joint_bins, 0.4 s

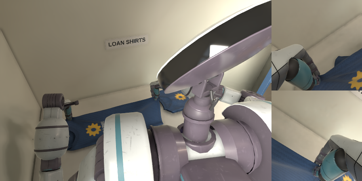R joints 73 39 -68 116 40 -82 58, 651 -46 209, -3 0 -100, 98 21 -3, 0, tips 22 50 152, 26 70 154, 5 68 153. L joints 15 36 24 122 36 -96 11, 532 513 209, -4 -1 -100, -98 -21 5, 0, tips 20 -53 151, 25 -72 154, 5 -67 153. Torso joints 538. Base. Camera -206 192 959, 78 -9 -62, -12 -99 -1

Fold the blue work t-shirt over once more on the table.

128 136 132 151 120 121 137 0 128 128 128 128 128 128 128 128 128 118 125 144 149 131 127 128 0 128 128 128 128 128 128 128 128 128 128 128 128 128
